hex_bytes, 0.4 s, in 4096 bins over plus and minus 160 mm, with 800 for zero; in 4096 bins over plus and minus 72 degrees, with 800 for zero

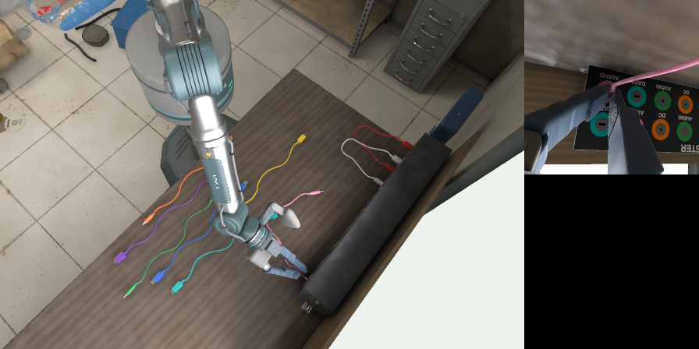R 118 1009 136, 75 46 -48, 58 -11 80, 7. Base. Camera 1067, 1 92 38, 100 -1 0

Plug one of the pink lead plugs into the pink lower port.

7C27F586A800800800ED9800800800
